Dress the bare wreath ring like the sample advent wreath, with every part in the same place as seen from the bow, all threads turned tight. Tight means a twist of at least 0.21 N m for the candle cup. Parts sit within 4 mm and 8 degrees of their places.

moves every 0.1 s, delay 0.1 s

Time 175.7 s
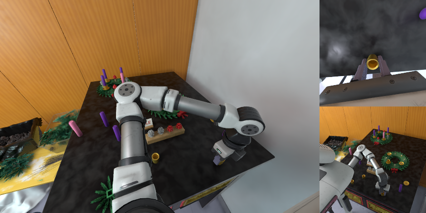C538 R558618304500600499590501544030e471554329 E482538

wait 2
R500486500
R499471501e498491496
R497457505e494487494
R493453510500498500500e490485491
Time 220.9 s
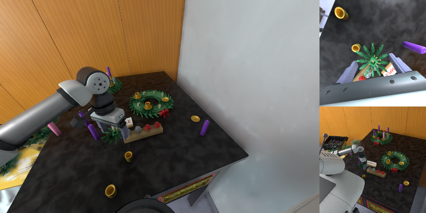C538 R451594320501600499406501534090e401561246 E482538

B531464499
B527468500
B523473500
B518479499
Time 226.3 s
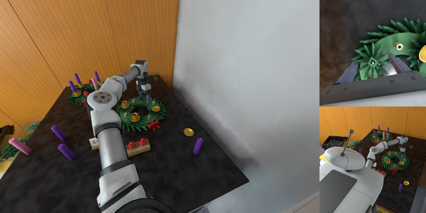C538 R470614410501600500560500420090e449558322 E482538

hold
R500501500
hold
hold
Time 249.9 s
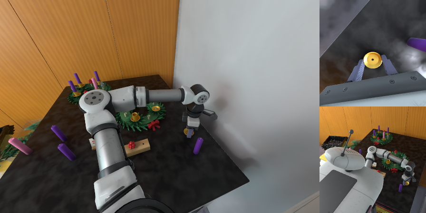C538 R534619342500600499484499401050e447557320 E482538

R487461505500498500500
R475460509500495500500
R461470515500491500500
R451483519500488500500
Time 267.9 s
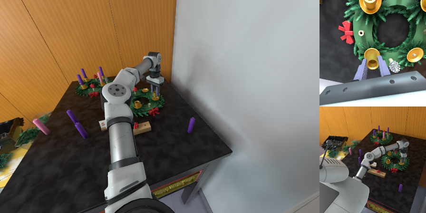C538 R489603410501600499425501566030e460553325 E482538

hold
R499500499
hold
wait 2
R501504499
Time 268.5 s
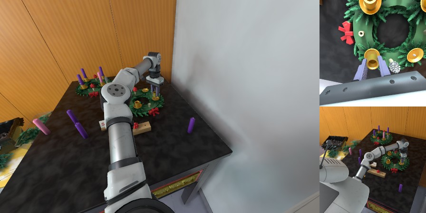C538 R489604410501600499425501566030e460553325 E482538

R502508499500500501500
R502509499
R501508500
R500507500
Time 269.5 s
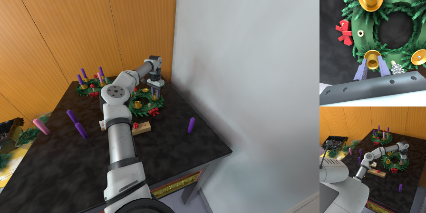C538 R489608409500600499425500566030e459554325 E482538

R500502500500547500500
R500502500500559500500
R500502500500559500500
R500502500500559500500
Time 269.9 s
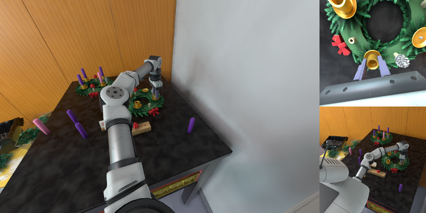C538 R489608409500600499477501597030e458556325 E482538

R500502500500560500500
R500501500500560500500
R500501501500560500500
R500501501500560500500
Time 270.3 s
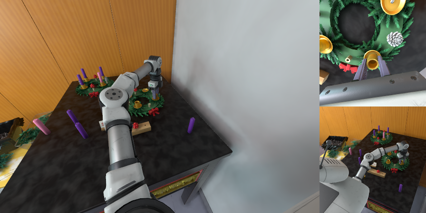C538 R489608409500600499557501582030e458558326 E482538

R500501501500560500500
R500501501500559500500
R500501501500559500500
R500501501500559500500
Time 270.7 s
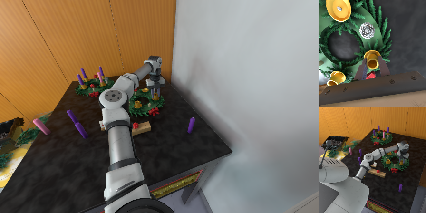C538 R489608409500600499599500513030e457560326 E482538

R500501501500560500500
R500501501500560500500
R500501501500559500500
R501501501500559500500
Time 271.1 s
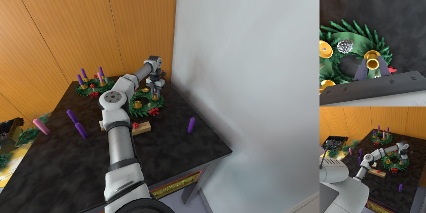C538 R489608409500600499582500443030e457561326 E482538

R501501501500560500500
R501501501500560500500
R501501501500559500500
R501501500500559500500
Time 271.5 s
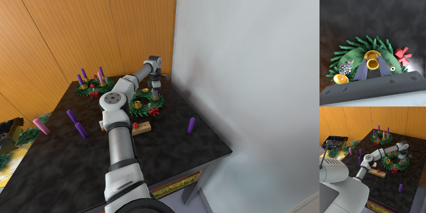C538 R489608409500600499512499401030e457562326 E482538

R501501500500560500500
R501501500500560500500
R501501500500559500500
R501501500500559500500
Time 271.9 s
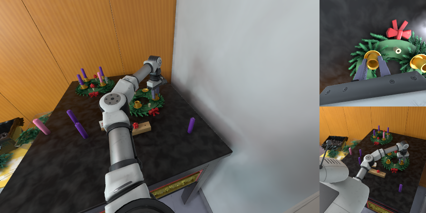C538 R489608409500600499434499425030e457563326 E482538

R501501500500555500510
R500501500500536500508
hold
R500501499500503500500
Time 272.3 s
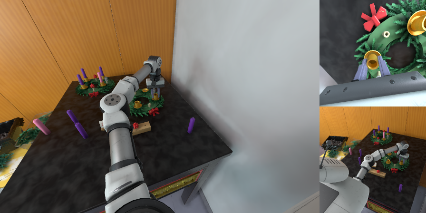C538 R489608409500600499401500486030e457564327 E482538

R500500500500500500500
hold
hold
hold
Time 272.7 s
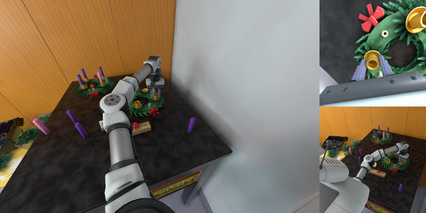C538 R489608409500600499401500489038e457564327 E482538

R500500500500477500500
R500500500500453500500
R500500500500442500500
R500500500500441500500
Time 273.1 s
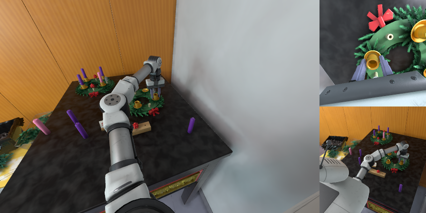C538 R489608409500600499409500458038e457564327 E482538

R500500500500441500500
R500500500500441500500
R500500500500441500500
R500500500500441500500
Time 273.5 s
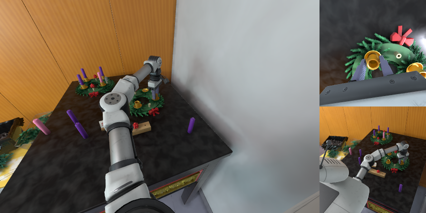C538 R489608409500600499470499405038e457563326 E482538

R501500500500441500500
R501500500500441500500
R500500500500441500500
R500500500500442500500
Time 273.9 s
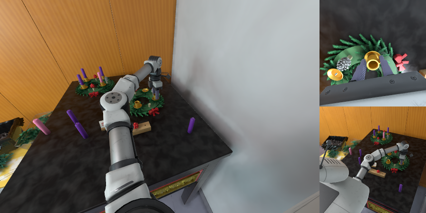C538 R490608409499600499551499414038e457562326 E482538

R500500500501442500500
R500500500501441500500
R499500500500441500500
R500500500500441500500
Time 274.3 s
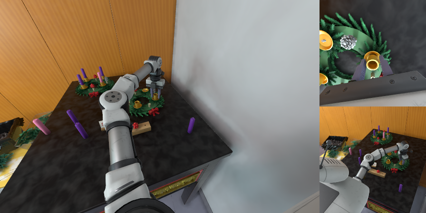C538 R489608409500600499598500480038e457560326 E482538

R501500500500441500500
R500500500500441500500
R500500500500441500500
R500500500500441500500
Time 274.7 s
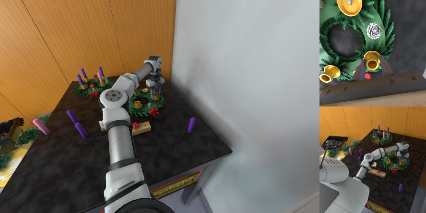C538 R489608409500600499580501559038e458559326 E482538

R500500500500441500500
R500500500500441500500
R500500500500441500500
R500500500500441500500
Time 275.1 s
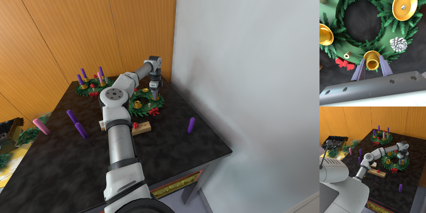C538 R489608409500600499510501600038e458557325 E482538

R500500500500441500500
R500500500500445500488
R501500500500465500500
hold
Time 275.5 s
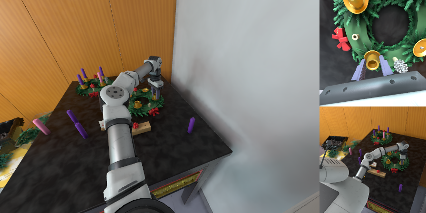C538 R489608409500600499428501570038e459555325 E482538

hold
R500500500500504500500
R500500500500524500500
R500500500500545500500
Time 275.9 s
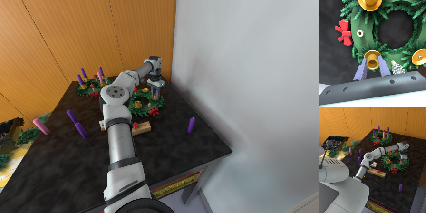C538 R489608409500600499426500568030e459555325 E482538

R500500500500557500500
R500500500500559500500
R500500500500559500500
R499500500500559500500
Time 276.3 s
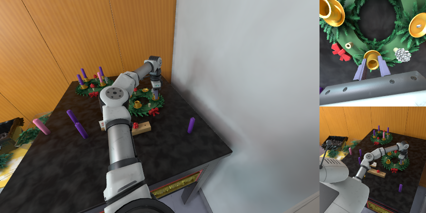C538 R490608409500600499489501599030e458557325 E482538

R499500500500559500500
R499500501500559500500
R500500501500559500500
R500500501500559500500
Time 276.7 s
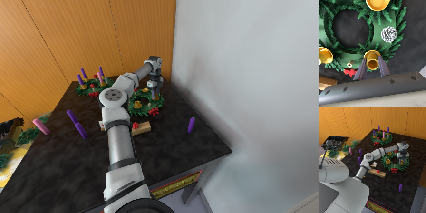C538 R489608409500600499567501574030e457558326 E482538

R500500501500559500500
R500500501500558500500
R500500501500558500500
R500500501500559500500
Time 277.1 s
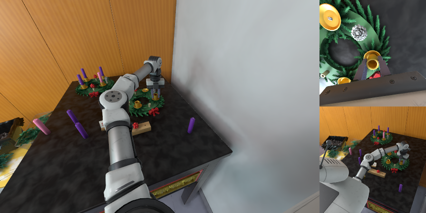C538 R489609409500600499600500491030e457560326 E482538

R500500501500559500500
R500500501500559500500
R501500501500559500500
R501500500500559500500
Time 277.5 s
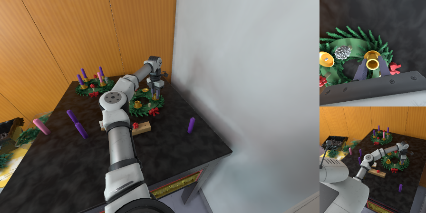C538 R489609409499600499560500420030e457562326 E482538

R501500500500559500500
R501499500500559500500
R501499500500559500500
R501499500500560500500
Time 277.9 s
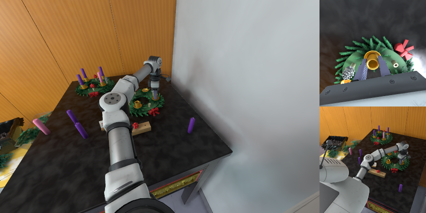C538 R489609409500600499480499402030e457563326 E482538

R501499500500560500500
R501499499499559500500
R501499499499559500500
R501499499500555500510
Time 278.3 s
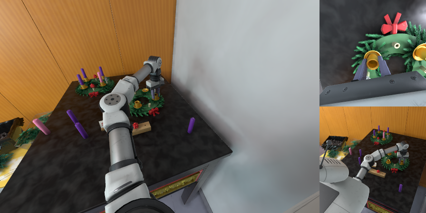C538 R489609409500600499414499449030e457564327 E482538

R500499499500536500508
hold
hold
R500500500500500500500
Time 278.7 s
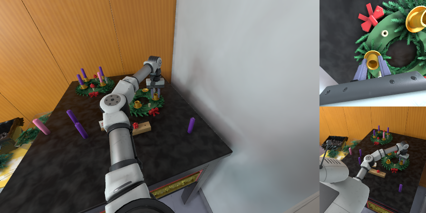C538 R489608409500600499401500490040e457564327 E482538

hold
hold
hold
R500500499500477500500
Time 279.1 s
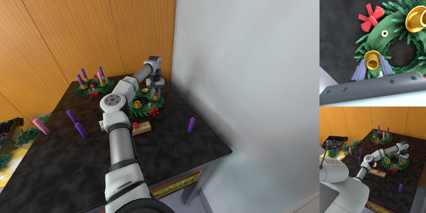C538 R489609409500600499401500490038e457564327 E482538

R500500500500453500500
R500499500500442500500
R500500500500441500500
R500500500500441500500
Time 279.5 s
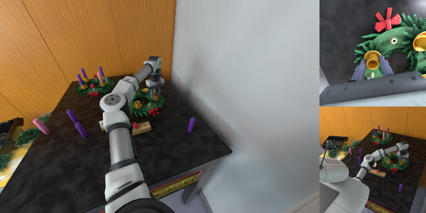C538 R489608409500600499419499442038e457564327 E482538

R500500500500441500500
R500500500500441500500
R500500500500441500500
R500500500500441500500
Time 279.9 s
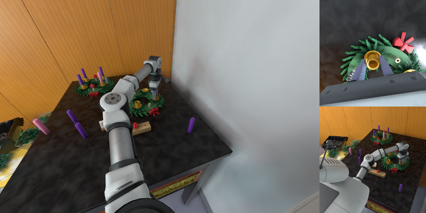C538 R489608409499600499500499400038e457562326 E482538

R500500500500441500500
R500500500500441500500
R500500500501441500500
R501500500501441500500
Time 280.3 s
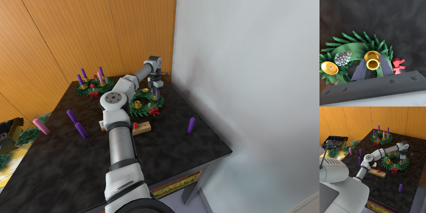C538 R489608409500600499567499426038e457561326 E482538

R500500500500441500500
R500500500500441500500
R500500500500442500500
R500499500500442500500
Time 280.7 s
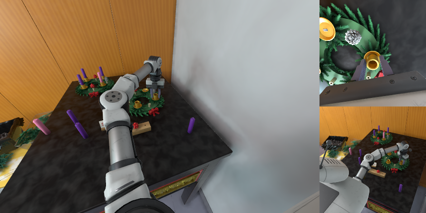C538 R489609409500600499600500500038e457560326 E482538

R500499500500441500500
R500500500500441500500
R500501500500441500500
R500500500500441500500
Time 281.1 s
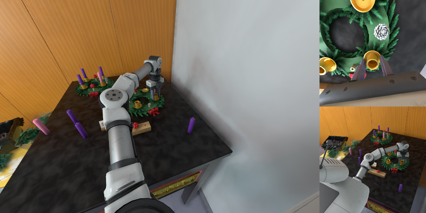C538 R489608409500600499559501581038e458558326 E482538

R500500500500441500500
R500500500500441500500
R500500500500441500500
R501500500500441500500
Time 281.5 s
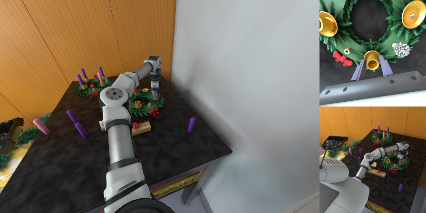C538 R489608409500600499490501599038e458557325 E482538

R501500500500445500487
R500500500500465500500
hold
hold
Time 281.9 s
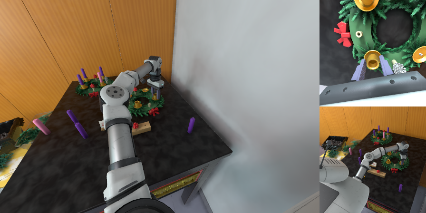C538 R489608409500600499426501567038e459555325 E482538

R500500500500504500500
R500500500500524500500
R500500500500545500500
R500500500500556500500
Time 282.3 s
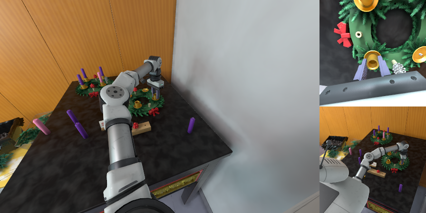C538 R489608409500600499442501582030e458556325 E482538

R500500500500558500500
R500500500500559500500
R500500500500559500500
R500500500500559500500
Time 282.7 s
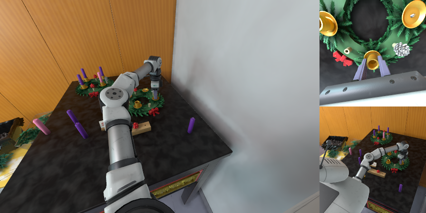C538 R489608409500600499511501599030e458557325 E482538

R500500500500559500500
R500500500500559500500
R500500500500559500500
R500500500500559500500
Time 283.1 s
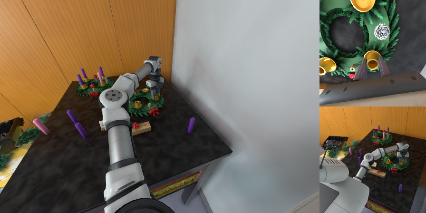C538 R489609409500600499581501559030e457559326 E482538

R500500500500559500500
R500500500500559500500
R500500500500559500500
R500500500500559500500
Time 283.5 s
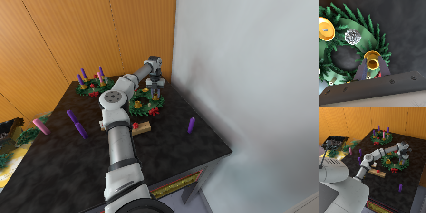C538 R489609409500600499595500469030e457561326 E482538

R500499500500559500500
R500499500500559500500
R500499500500559500500
R500499500500559500500
